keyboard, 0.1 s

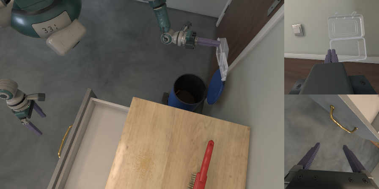R -437 821 172, 11 94 -32, 15 -34 -93, 80. L 332 722 510, 91 -22 -34, 21 97 -8, 1. Camera 1643, 0 94 35, 100 0 0

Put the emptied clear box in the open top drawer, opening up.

L> a9 r5 s18 k3 j3 x1
